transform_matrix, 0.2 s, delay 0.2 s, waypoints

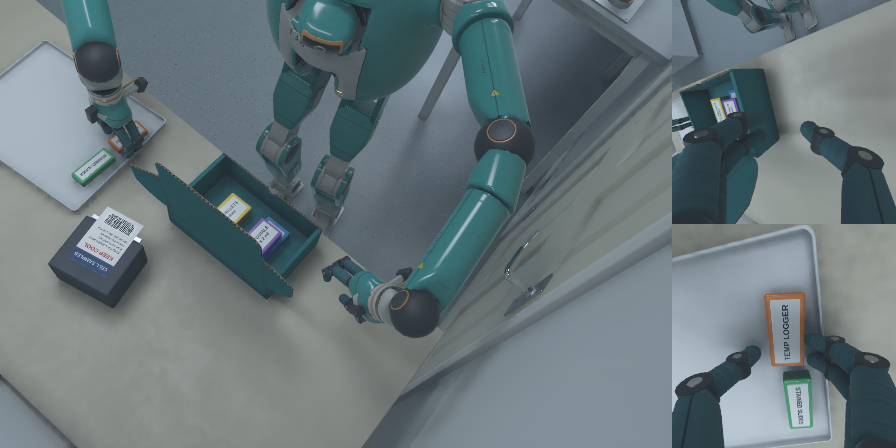R 490 -247 873, 1 0 -100, 21 98 0, 46, tips 0 -33 146, 12 29 146, -12 32 147. L 553 292 958, -22 -49 -84, 37 76 -54, 34, tips 0 26 146, 12 -25 146, -12 -25 147. Base. Camera 949 311 1963, -44 -8 -89, -48 86 17
right matrix: -0.978 0.208 0.011 0.490 0.208 0.978 -0.002 -0.247 -0.011 0.001 -1.000 0.873; gripper: 0.046; thumb: 0.000 -0.033 0.146; index: 0.012 0.029 0.146; middle: -0.012 0.032 0.147
left matrix: -0.903 0.366 -0.224 0.553 0.429 0.761 -0.488 0.292 -0.008 -0.537 -0.844 0.958; gripper: 0.034; thumb: 0.000 0.026 0.146; index: 0.012 -0.025 0.146; middle: -0.012 -0.025 0.147
base: 0.000 0.000 0.000

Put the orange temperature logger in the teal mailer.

right matrix: -0.980 0.200 0.010 0.490 0.200 0.980 -0.004 -0.247 -0.010 -0.002 -1.000 0.872; gripper: 0.037; thumb: 0.000 -0.028 0.146; index: 0.012 0.025 0.147; middle: -0.012 0.026 0.147
left matrix: -0.905 0.362 -0.222 0.553 0.425 0.764 -0.485 0.292 -0.006 -0.533 -0.846 0.957; thumb: 0.000 0.026 0.145; index: 0.012 -0.026 0.147; middle: -0.012 -0.025 0.146
